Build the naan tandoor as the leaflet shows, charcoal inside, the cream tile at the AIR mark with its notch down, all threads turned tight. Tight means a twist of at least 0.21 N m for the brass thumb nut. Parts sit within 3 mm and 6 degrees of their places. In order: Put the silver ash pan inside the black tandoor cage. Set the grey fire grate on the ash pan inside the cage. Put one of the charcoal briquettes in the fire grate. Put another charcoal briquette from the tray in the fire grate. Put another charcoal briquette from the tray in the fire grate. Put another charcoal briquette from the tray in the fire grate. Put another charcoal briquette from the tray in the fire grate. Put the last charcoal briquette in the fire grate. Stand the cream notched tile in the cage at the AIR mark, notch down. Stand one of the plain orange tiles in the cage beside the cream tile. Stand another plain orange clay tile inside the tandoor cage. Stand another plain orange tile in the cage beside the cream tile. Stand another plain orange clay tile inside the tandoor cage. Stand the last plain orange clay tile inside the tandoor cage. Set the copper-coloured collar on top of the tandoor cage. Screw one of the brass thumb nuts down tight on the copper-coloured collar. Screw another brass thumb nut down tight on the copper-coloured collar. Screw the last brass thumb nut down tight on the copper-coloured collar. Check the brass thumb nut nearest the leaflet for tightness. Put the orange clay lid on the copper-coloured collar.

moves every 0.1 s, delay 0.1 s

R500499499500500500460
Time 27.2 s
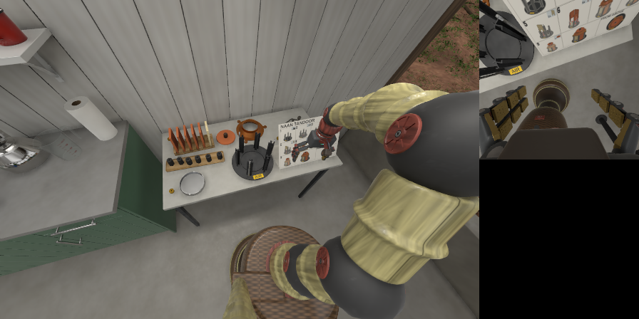C557 R581664358500600500600500497132e555534277

R491499499500500500460
R478500499500500500460
R461501499501501500500
R449503498
R442504498501501500460
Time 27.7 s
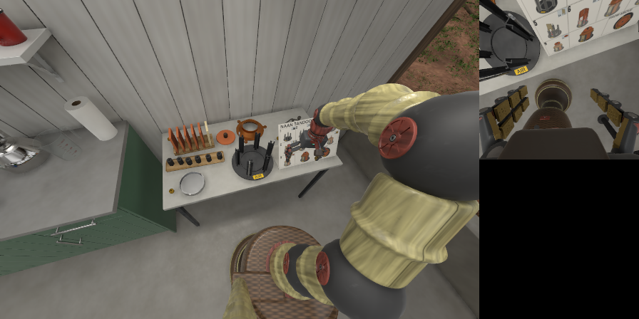C557 R568665357501600500600499496123e551533275

R440503499501501501460
R440504499501501501460
R440504499501502501460
R440504499501502501460
R440503499500502502460
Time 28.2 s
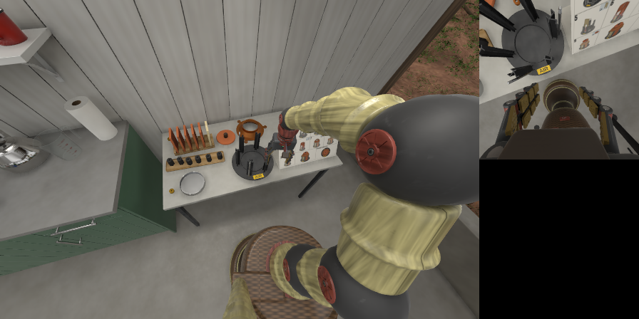C557 R538668357502600502600498493082e543533275

R440504499500501502460
R440504499501501502460
R441504499501502501461
R441503498
R440503499501502502500
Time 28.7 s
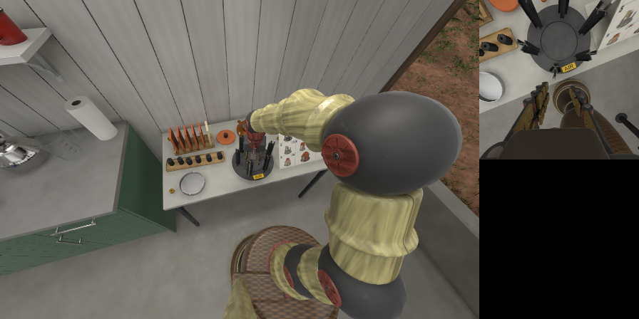C557 R508670357502600502599498490038e534535279

R440503499
R440504499501502502500
R441505499501502501500
R441506499501502501500
R441506499
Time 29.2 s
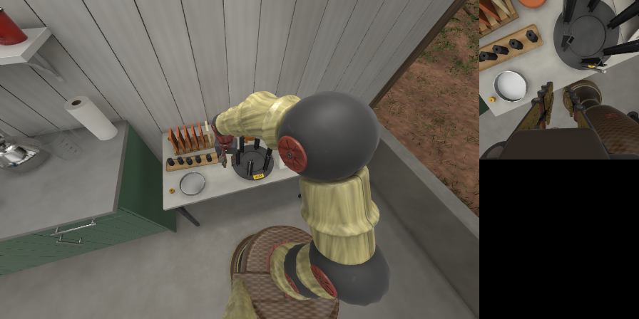C557 R478673357502600504599499487026e522540285

R441507499501502501500
R441508500
R441510500501502502500
R441511499501502502500
R442513499
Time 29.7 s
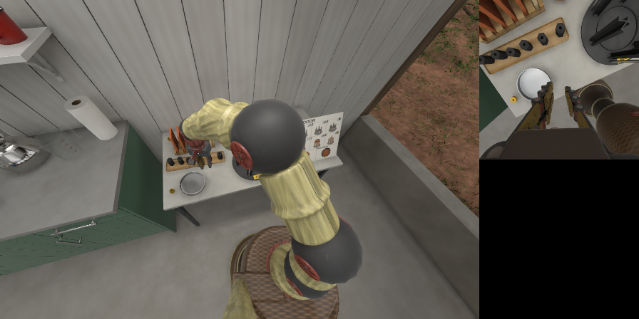C557 R449678357502600505599499484026e506548291

R443515499501501501500
R445519500501502501500
R446522499
R448527499501501501500
R451532500501501501500
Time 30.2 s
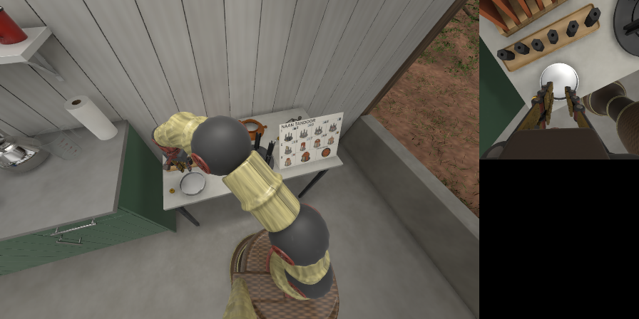C557 R421689357502600506598499481026e487562296

R460540500
R470545500501501502500
R482543499501501502500
R491535500
R498522500
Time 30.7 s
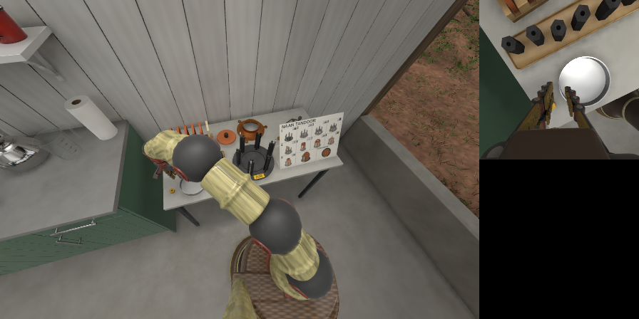C557 R408709357502600506598499480026e475578301

R501510500
hold
hold
hold
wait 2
R502497499
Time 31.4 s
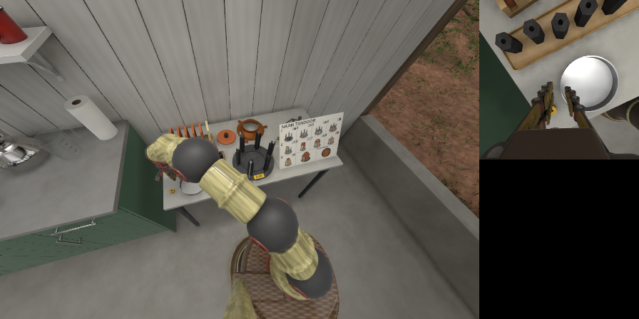C557 R407713357501600506598500480026e474580302

R502496498
hold
hold
hold
R503505500
R504512500501501500500
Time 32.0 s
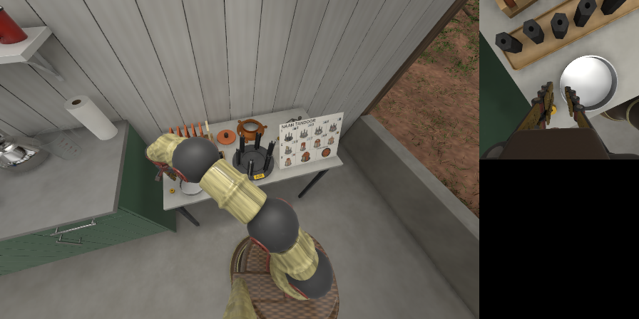C557 R407712357501600507598500480026e474580302

R505520499
R502521499
R502519499
R501514499
R501507499
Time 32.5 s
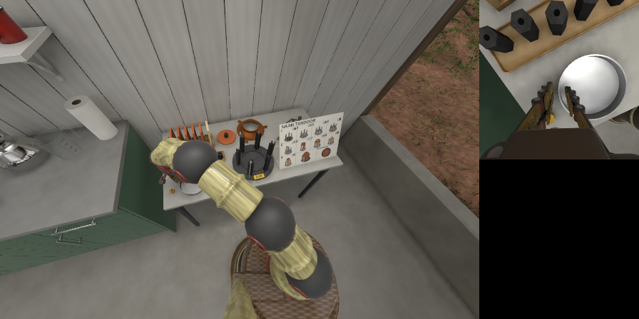C557 R409722357502600507598500479026e472585303

hold
hold
R501497499500500500474
hold
R501498499
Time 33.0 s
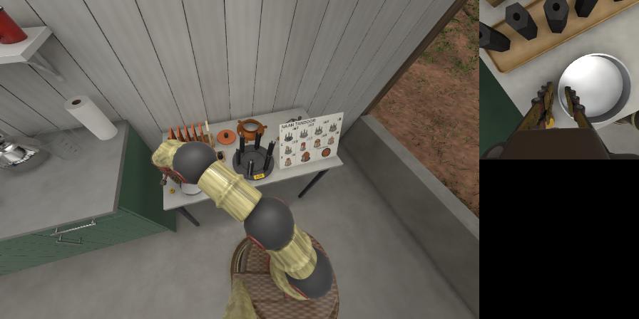C557 R409724357502600507598500479026e472586304

hold
hold
hold
hold
hold
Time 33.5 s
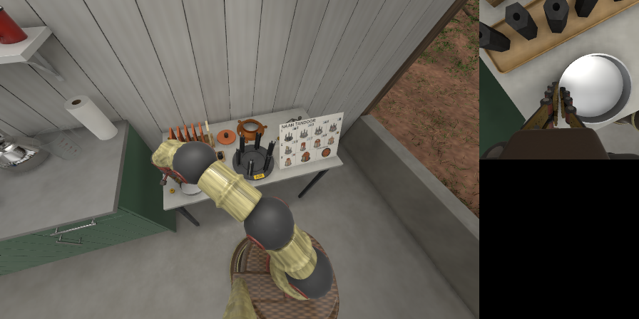C557 R409724357502600507598500479002e472586304

hold
hold
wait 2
R501486499
R502472500
R505455502
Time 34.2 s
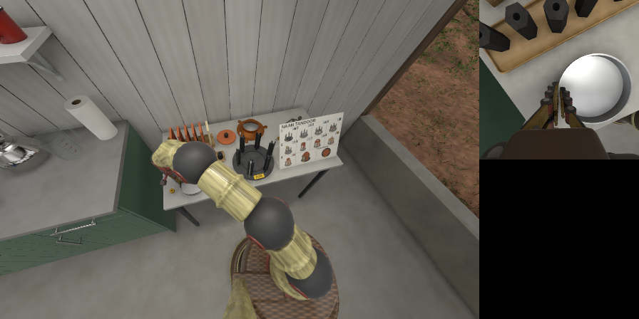C557 R409722356501600507598500479002e474583302

R512447503
R519445506
R525447510500501499500
R532452514
R538457516
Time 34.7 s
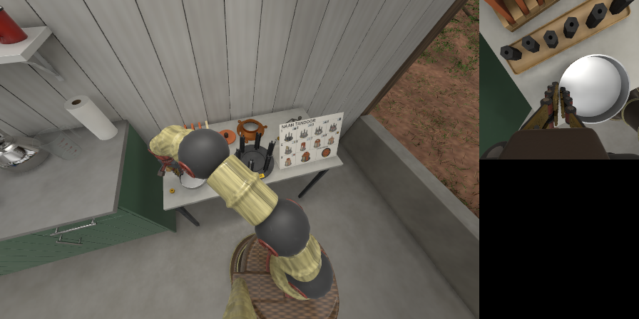C557 R417698360500600508598501478002e485566299

R543462517499501498500
R545465518
R546469520500501499500
R548472520500501499500
R550475520
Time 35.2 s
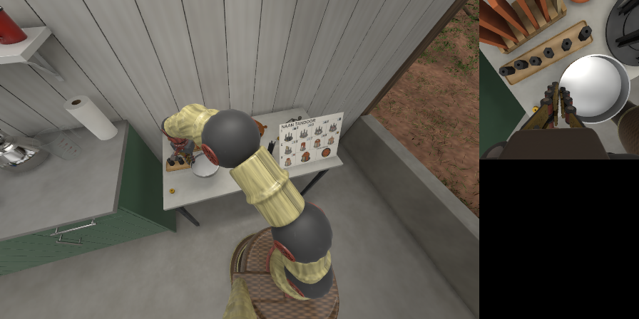C557 R438681370500600507597502477002e500555299

R550476521500501498500
R551479521
R551479521500502499500
R552481521
R551481521
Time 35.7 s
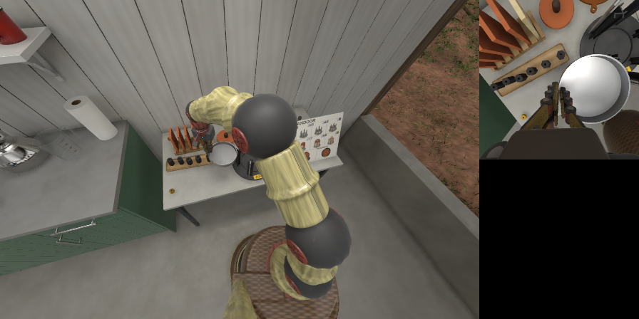C557 R463672380500600507597502475002e514548299

R552483521500501498500
R552485521
R553489522
R552494521
R549505520500501499500
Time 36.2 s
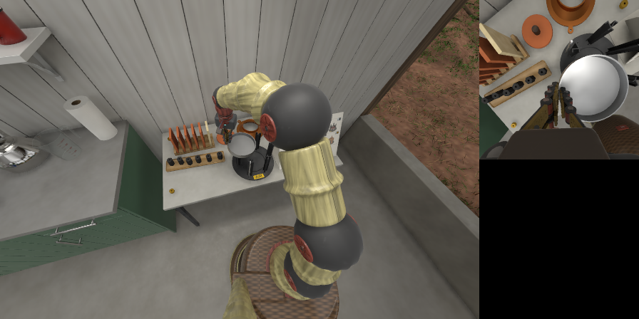C557 R488665391500600507597501474002e525546301

R542514517
R527522510
R512521504
R502513499501501498500
hold
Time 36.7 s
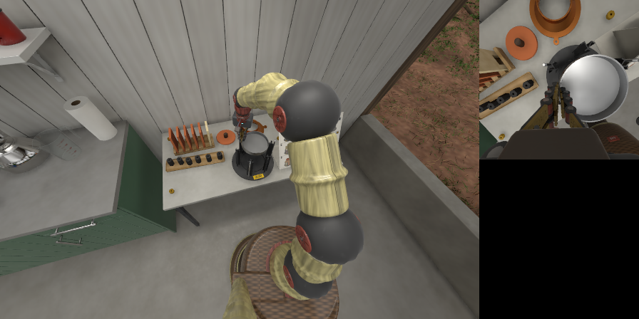C557 R502674397501600507596501473002e528550306

hold
hold
R502498499
hold
R501499499499499498500
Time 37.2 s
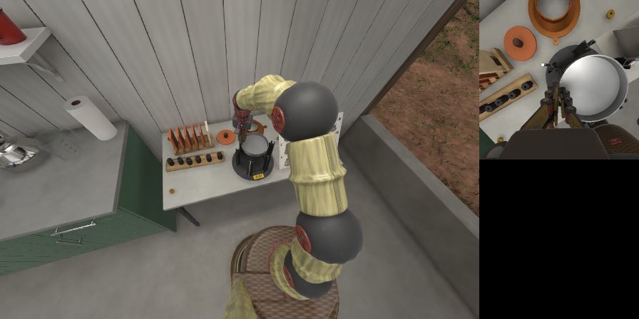C557 R502675397501600508596501472002e528550307

R500508497497496496500
R500520496495493494500
R500534497
R500542499
R501546498500500499500
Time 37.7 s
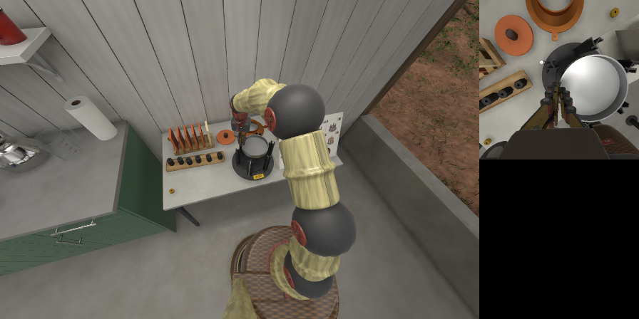C557 R502685397506600503598495479002e524557314

R501545498
R501545498
R501544498
R501537499
R501528499
